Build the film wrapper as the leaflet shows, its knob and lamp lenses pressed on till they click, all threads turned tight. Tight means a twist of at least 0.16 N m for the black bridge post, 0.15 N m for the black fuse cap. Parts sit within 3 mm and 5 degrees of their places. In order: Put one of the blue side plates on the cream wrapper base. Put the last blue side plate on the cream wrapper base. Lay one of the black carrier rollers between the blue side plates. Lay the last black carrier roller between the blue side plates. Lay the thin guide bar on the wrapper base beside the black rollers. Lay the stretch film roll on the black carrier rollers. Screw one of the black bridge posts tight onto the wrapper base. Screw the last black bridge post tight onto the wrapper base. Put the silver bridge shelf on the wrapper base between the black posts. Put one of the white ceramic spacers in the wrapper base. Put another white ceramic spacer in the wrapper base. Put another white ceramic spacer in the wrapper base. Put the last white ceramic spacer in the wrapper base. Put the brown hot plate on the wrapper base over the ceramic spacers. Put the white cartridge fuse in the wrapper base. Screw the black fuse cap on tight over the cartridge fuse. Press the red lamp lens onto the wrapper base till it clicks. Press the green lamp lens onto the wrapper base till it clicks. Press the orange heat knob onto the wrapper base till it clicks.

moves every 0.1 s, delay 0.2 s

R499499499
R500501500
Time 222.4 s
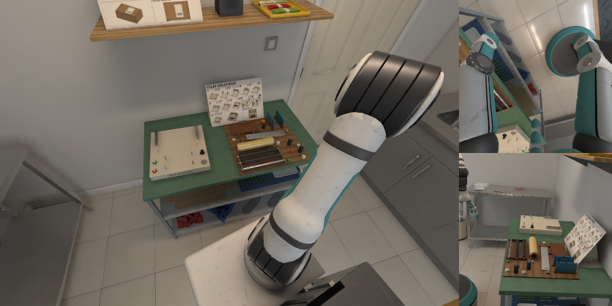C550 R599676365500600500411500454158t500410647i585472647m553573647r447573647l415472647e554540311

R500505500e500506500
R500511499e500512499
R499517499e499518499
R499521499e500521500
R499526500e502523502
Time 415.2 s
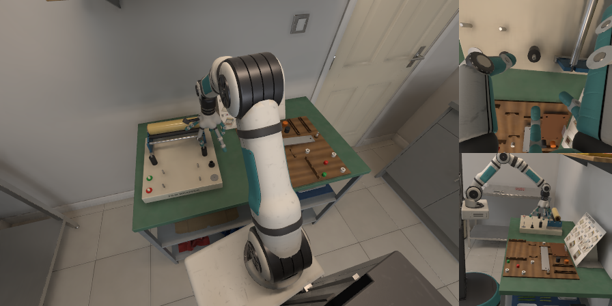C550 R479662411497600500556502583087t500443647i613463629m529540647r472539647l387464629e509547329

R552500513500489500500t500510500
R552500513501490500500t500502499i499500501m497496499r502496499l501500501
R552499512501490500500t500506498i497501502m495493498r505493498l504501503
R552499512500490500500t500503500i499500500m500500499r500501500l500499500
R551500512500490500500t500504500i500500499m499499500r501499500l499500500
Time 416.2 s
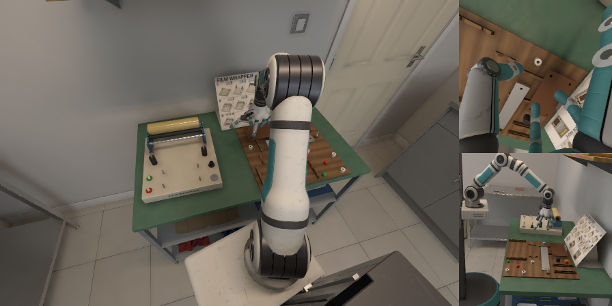C550 R533663425495600499520502598068t500457647i613463629m525534647r476534647l390464632e530550336

R549513512501489500500
R548516511501490500500
R547518511501490500500l498499498
R546522511501489500500
R544524510501489500500
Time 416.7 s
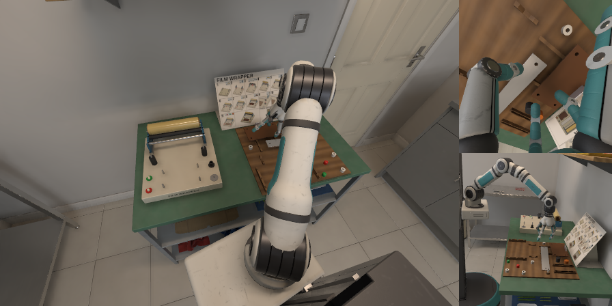C550 R560670432495600498501502600069t500457647i613463629m525534647r475535647l391465633e541559344

R542526509501490500500l496499496
R538525509501491500500
R530521507501493500500
R522515504501495500500
R512507502
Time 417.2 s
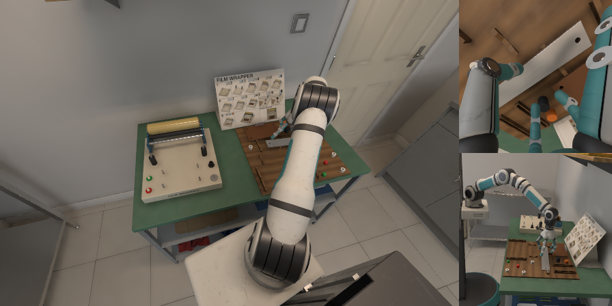C550 R582684437494600498482501598069t500457647i613464629m525534647r475535647l391465633e553575352

hold
R499499499
hold
hold
hold
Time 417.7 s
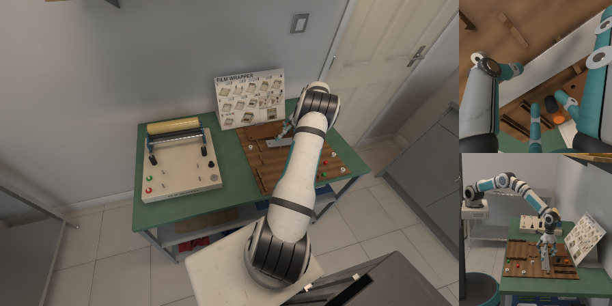C550 R586687439494600498479500598069t500457647i613464629m525534647r475535647l391465633e556581354

R499498499
R498498498
hold
R499499499
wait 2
R499509497
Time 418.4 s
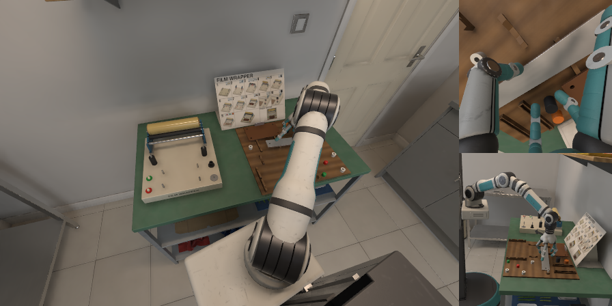C550 R586687439494600498479500598069t500457647i613464629m525534647r475535647l391465633e556581354

R499520495
R499526496
R499522498
R498513498
R499503499
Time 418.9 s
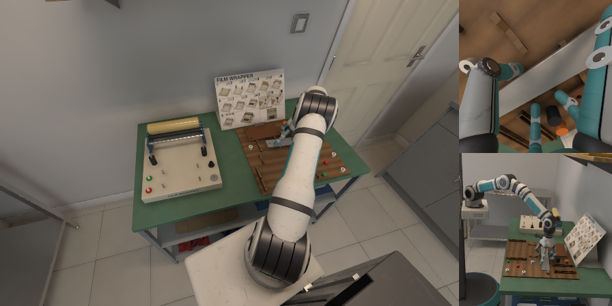C550 R586696438494600498479501598069t500457647i613464629m525534647r475535647l391465633e557584355

hold
Rt500502500m499499500r501499500
Rt500505500m497496500r503497500
Rt500505500
Rt500505500m497496500r503496500
Rt500505500m497496500r503496500
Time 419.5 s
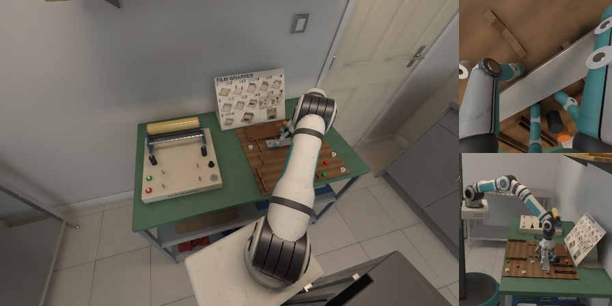C550 R585698438494600499479500598066t500459647i613464629m524533647r475534646l391465633e557585356

Rt500505500m497496500r503496500
Rt500500499m497496500r503496500
Rt500499500m500499500r503496500
Rr503496500
Rm500500499r503496500
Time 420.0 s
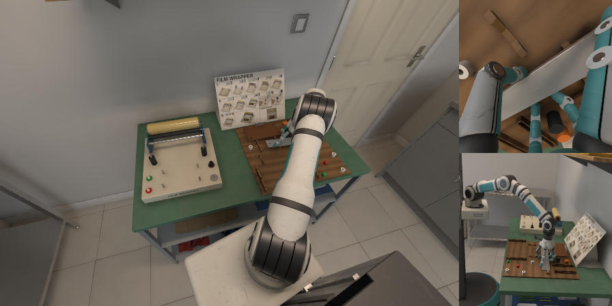C550 R585698438494600499479500598055t500464646i613464629m520528647r479529647l391465633e557585356

Rr502498500
Rt500506498i499500501m496495498r503496498l497499497
Rt500512496i496501503m493490497r506491496l500499500
Rt500516494i493502506m491487495r509488494l504501503
Rl506502504
Rt500515494i494502505r507488495l506502505
Ri494502505l506502504
Ri494502505m494488495r505488495l506502504
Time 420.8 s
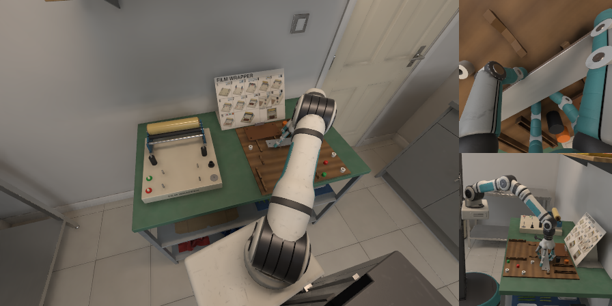C550 R585698438494600498479500598049t500466646i607465634m518527646r482527646l395466636e557586356

Ri494502504l506502504
R499497499i496502503m494487495l506503504
R499486499
R498472499i496502503r504487495l506504504
R494461498
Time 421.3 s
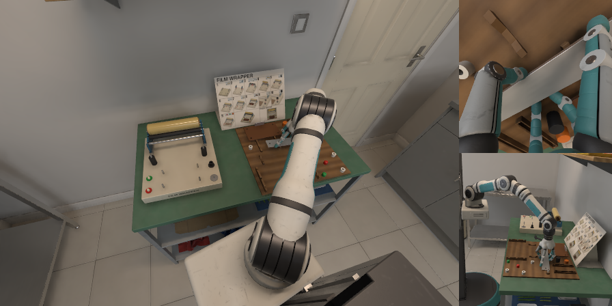C550 R585698438494600498479501598049t500466646i602466638m518527646r482527646l399466638e557586356

R487457495m495487495l506504504
R478455493501500499500
R471455492
R462462490r503487496l506504504
R456472488499499500500
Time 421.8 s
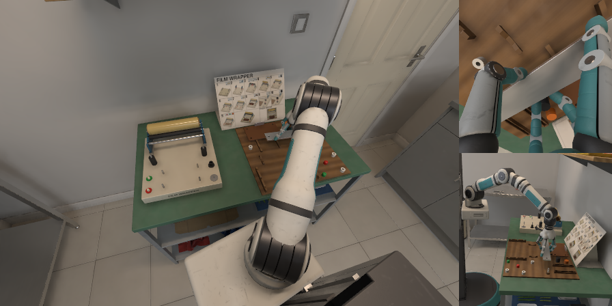C551 R580680436495600499479500598049t500466646i601466639m518527646r482527646l401466640e552572350

R450484487
R448493486
R447497485500500500500
R447498486m495486494r502486495l505504503
R447498486500500500500
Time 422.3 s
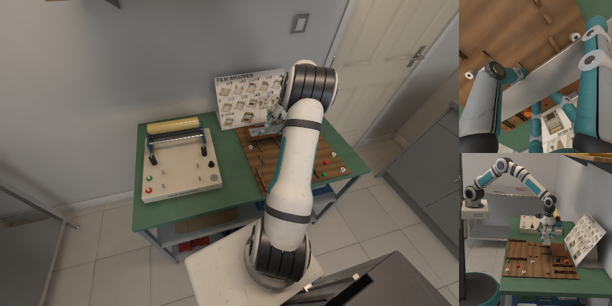C550 R556668430495600499478500598050t500466646i601466639m518527646r482527646l403466641e540558343

R447498485
R447498485500500500500l506504503
R447498486500499500500
R448498486
R448498486500500500500
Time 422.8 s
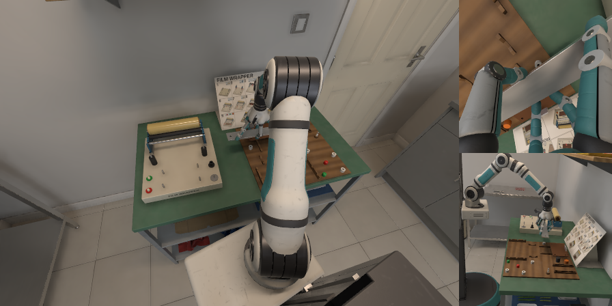C550 R528668423496600500479500598050t500466646i601465639m518526646r482527646l405466641e528551337

R448498486
R447498486r501485495
R448498486500499500500
R448498486
R448498486
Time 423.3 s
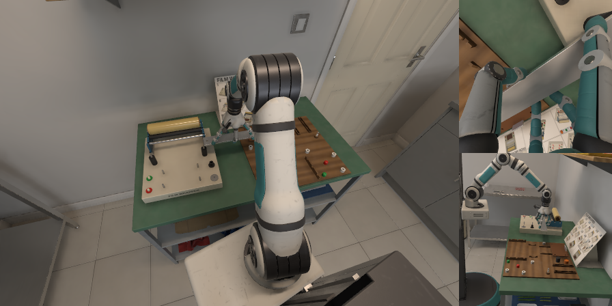C550 R500668416497600500478500598050t500466646i601465639m518526646r482527646l406466642e517549333

R448498486500500500500
R448498486
R448498486
R448499486
R449500486500500500500
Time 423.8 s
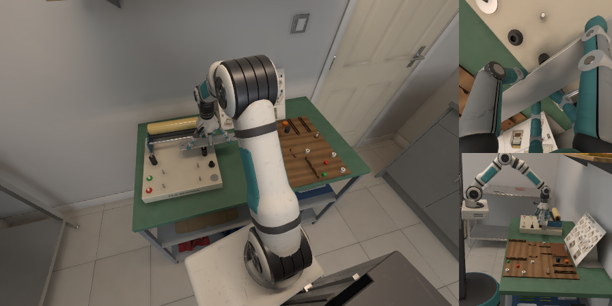C550 R472668409498600500477500597050t500466646i601465639m518526646r482527646l406466642e506549330

R450502487m495485494r500485495
R453504488
R462505490500499500500
R473504492
R487501495
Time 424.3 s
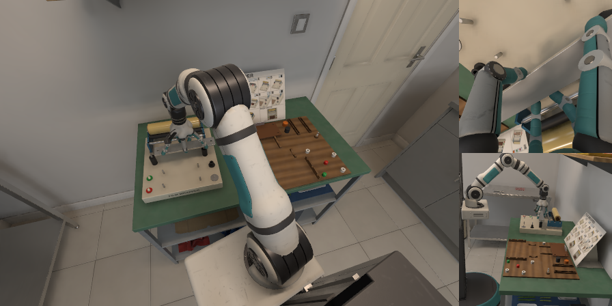C550 R444669402499600500478500597050t500466646i601465639m518526646r482527646l406466642e494554330

R496499498
hold
R502498500
hold
hold
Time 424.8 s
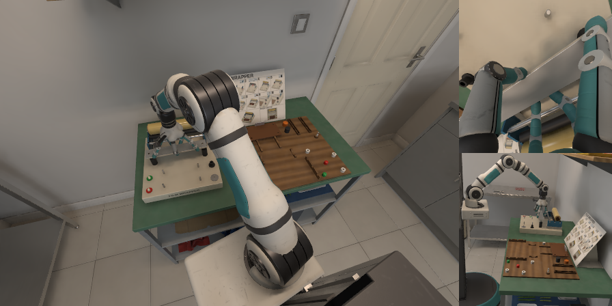C550 R436671400499600500477500597050t500466646i601465639m518526646r482527646l406466642e490556330

R503498500r499485496
hold
R503498500
hold
hold
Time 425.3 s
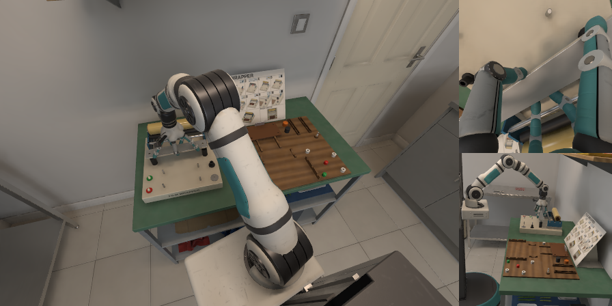C550 R437671400499600500477500597050t500466646i601466639m518526646r481527647l406466642e490556330

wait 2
R501500500499501501500
R501501500499501502500
R501503500
R501503499
R501503499
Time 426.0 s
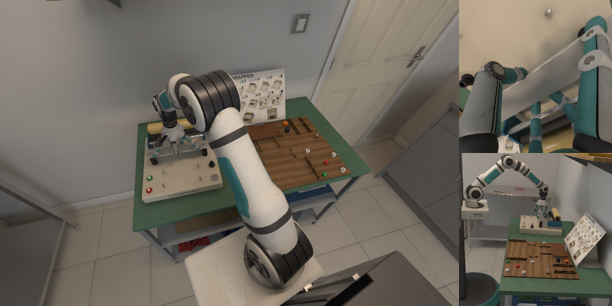C550 R437672401498600499478501597050t500466646i601466639m518526646r481527647l406466642e490556330

R501503500
R501503500
R501504499
R501503499
R501503499
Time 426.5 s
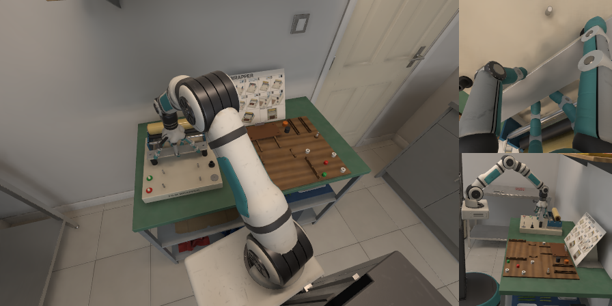C550 R437674401498600499478500597050t500466646i600466639m518526646r481527647l406466642e490557331

R501503500m496485494r499485495
R501502500
R501500500
hold
hold
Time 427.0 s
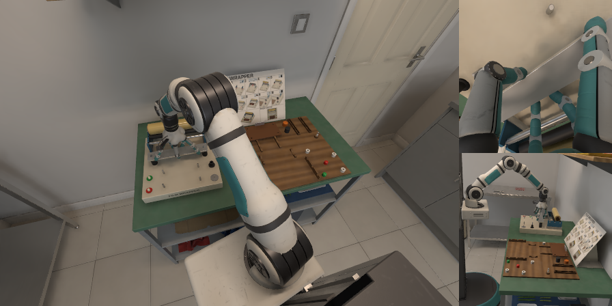C550 R437677401498600499478501597050t500466646i600466639m518526646r481526647l406466642e489558332

R501499499t500509497i499501501m498492497r501493498l502503502
R501498499t500501500i500501500m500499500r500499500l500501500
Rt500499500i499500500m501500500r499500500l501500500
Ri501500499m501500500r499500500
Rt500499500i503499498m501500500r499500500
Rl500501500
Rt500496499i504499497m503503499r497503499
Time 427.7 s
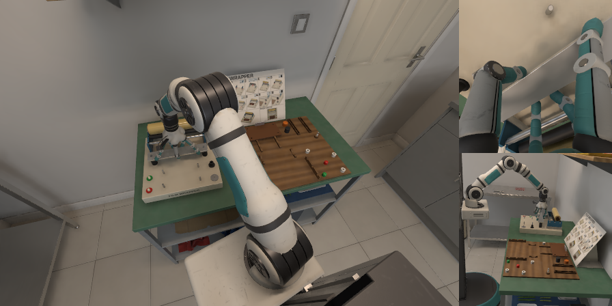C550 R437676401497600499478500597053t500464647i598466641m519528647r481528647l406465641e489558332

Rt500494499i505500496m506506499r494506499l490500495
Rt500496500l489501494
Ri506500496m503503500r497503500l484500490
Ri512497490l488498492
Ri511497491r501499500
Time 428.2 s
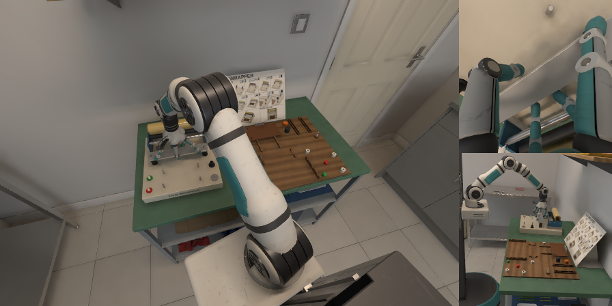C550 R437677401497600499478500597065t500459646i601466639m524533646r476533646l399465638e489558332

Ri507498494
Ri504499496
Rl498499498
Rl498499498
R502497500i503499497
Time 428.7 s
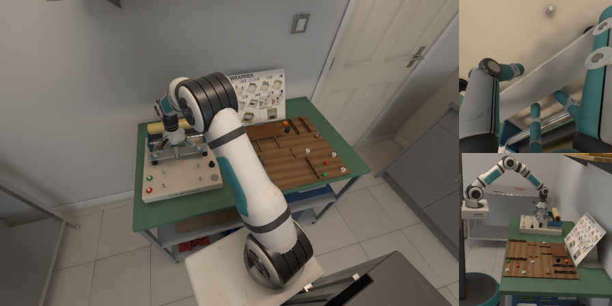C550 R437677401497600499478500597066t500459647i612464630m524533646r476533646l389464631e489558332

R504487500
R508476500t500502500i502499498
R522476502t500505500m498497501r502497501
R538484504t500508500m495494501r504494501
R549491505t500510500m494492500r506491500
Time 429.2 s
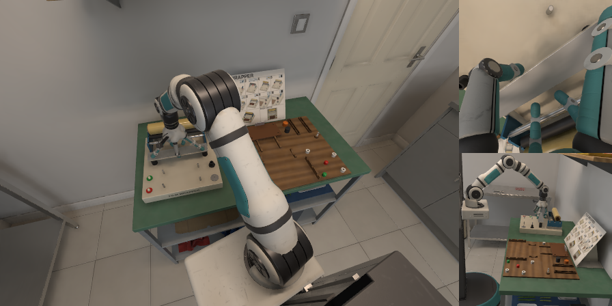C550 R438672401497600499478500597066t500459647i611464631m524533646r476533646l387463629e491556330

R552494505t500511500m493490500r507490500
R553495505t500505500m497495500r504495500
R554496505500500499500t500504500m497496500r503496500
R554496505t500503499m498498499r502498499
R554497505t500507497i500501500m496495497r504495497l502501502
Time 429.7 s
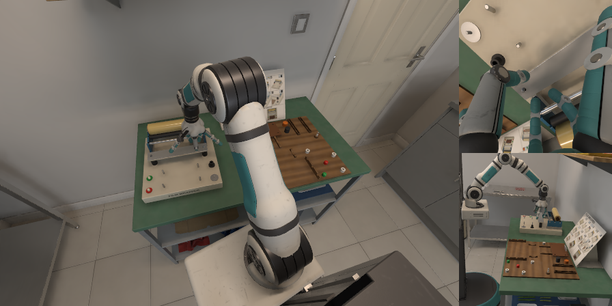C550 R462667403497600499478500597041t500473647i611464631m517524647r483523647l387463629e503548328

R554498505t500501500i502500498m500499500r501499500l501500500
R554499505t500503499i501500499m498497499r502497499l501500501
R553499506t500505498i499500501m497495498r503495498l504501503
R553499505501500499500t500498501i503499497m501501501r499501501l499500499
R553499505m501502502
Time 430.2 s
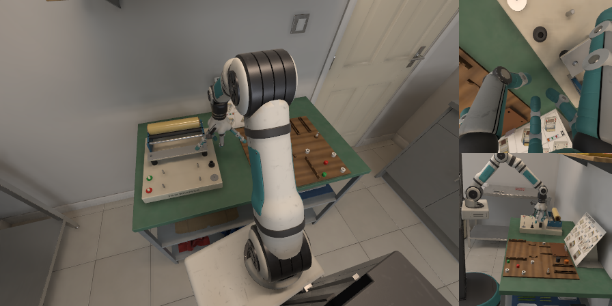C550 R490666407497600499477500597033t500477646i610465632m515520646r486520646l388464630e514545327

R553499505
R553500505
R553499505500501499500
R553499505
R553499505
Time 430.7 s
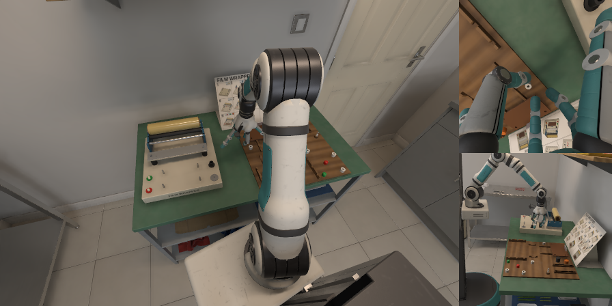C550 R518666410498600500477500597034t500475646i609465632m515521647r485520647l388464629e524544327

R553500505
R553501505
R553503505
R552505505
R552508505
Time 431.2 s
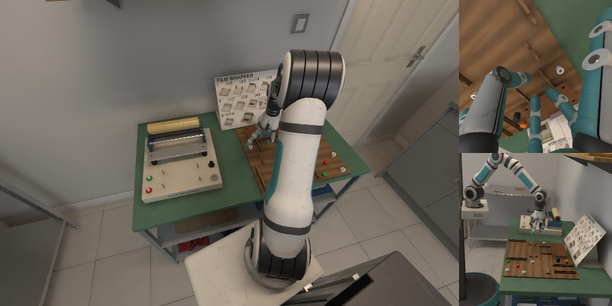C550 R546666413498600500478500598035t500475646i609465632m515521647r485520647l388464629e535546330

R551510505
R551513504
R550516504501500498500
R549519504
R547520504
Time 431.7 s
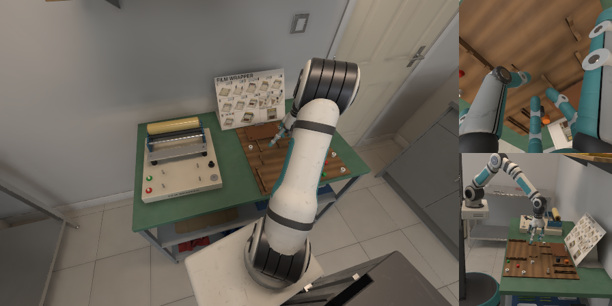C550 R574671416498600499478500598035t500475646i609465632m515521647r485520647l388464629e547553336

R544522504
R541522503
R533519502
R524513501
R512506500
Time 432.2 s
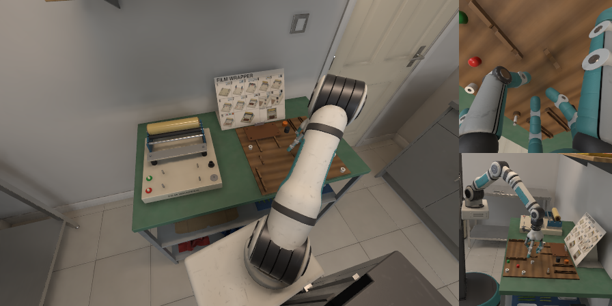C550 R598683419499600500478500598035t500475646i609465632m515521647r485520647l388464629e559566342

R504501499
hold
hold
hold
hold
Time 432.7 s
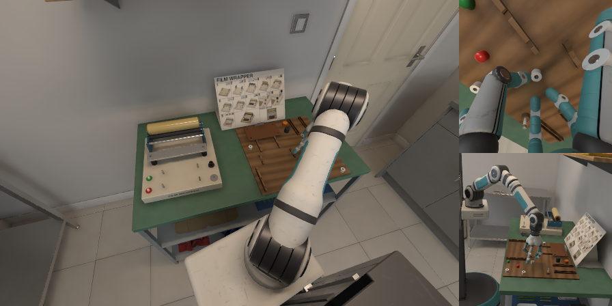C550 R605687419500600500478500598035t500475646i609465632m515521647r485520647l388464629e563570344

R498499499
R497499499
hold
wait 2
R500510498
R500521498
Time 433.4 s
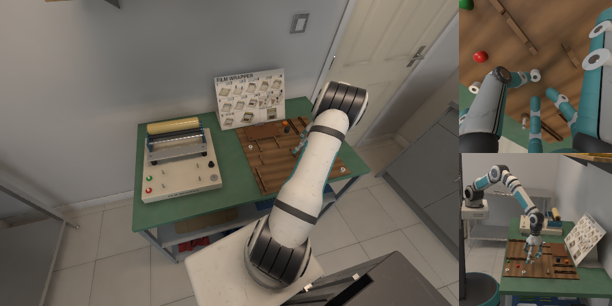C550 R605687419500600500478500598035t500475646i609465632m515521647r485520647l388464629e563570344

R500526498
R500522499
R499513499
R499503499
hold
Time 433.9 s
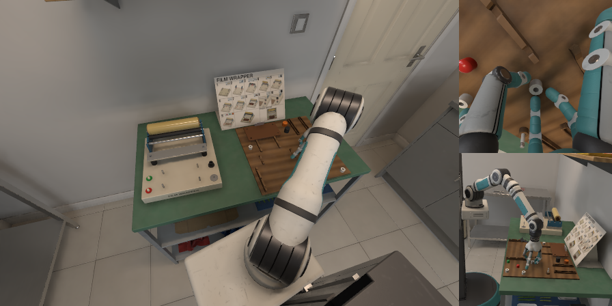C550 R605698419500600500478500598035t500475646i609465632m515521647r485520647l388464629e564575346

Rt500502500m499498500r501498500
Rt500505500m497495500r503496500
Rm497495500r503496500
Rt500505500m496495500r504496500
Rt500505500m496495499r504495499
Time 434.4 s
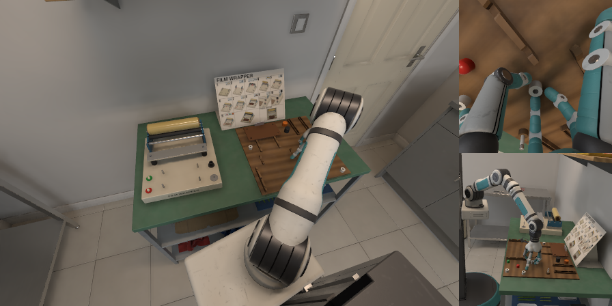C550 R605698419500600500478500598029t500478647i609465632m514518647r487518647l388464629e564576347

Rt500505500m496495499
Rt500505500m496495500r503495500
Rt500502499m498498499r501499499
Rt500506496i502499498m497495496r503496497l503501503
Rt500510493i498500501m494492493r505493494l505502505
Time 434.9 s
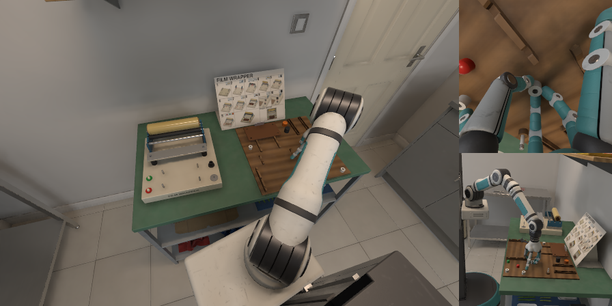C550 R605698419500600500478500598018t500483648i609465632m510514648r490514648l388464629e564576347

Rt500511494i495501504m494491494r506492495l506502505
Ri494502505r506493496l506502505
Ri496501503m495492495l506502505
Ri497501502l506502505
Rl506502504
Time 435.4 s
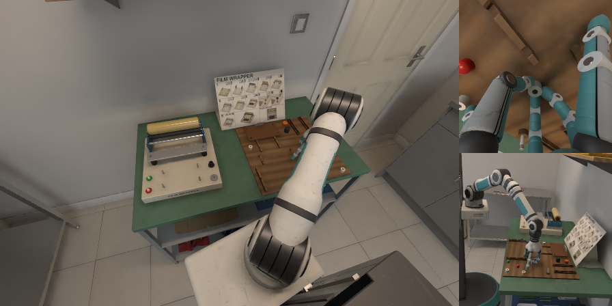C550 R605698419500600500478500598016t500484646i603467638m509513646r490513646l394466635e564576347

R500496499i498501501l506502504
R500486499i497501502l504501503
R498473498i496501502l505502503
R492464497i496501502l503501502
R484461496i497501502l501500500
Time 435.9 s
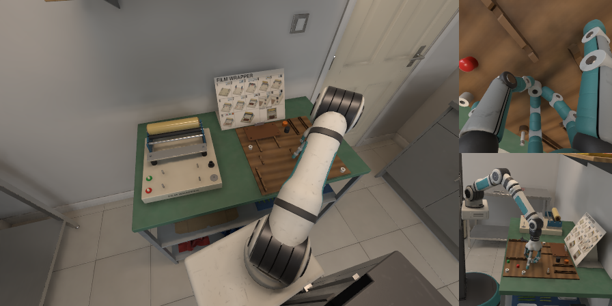C550 R605694419500600500478500598016t500484646i598468641m509513646r490513646l402468641e564574346

R474461494i496502502l501500500
R466463491
R457472489i498501501r506494495l503501501
R451482488i497501501l503501502
R448491487l504501502
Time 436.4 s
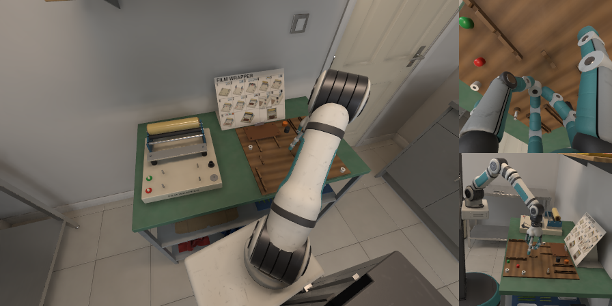C550 R592675417500600501478499598016t500484646i592470644m509513646r490513646l406469643e556560339

R448496487
R447499487
R447499487
R447499487
R447499487
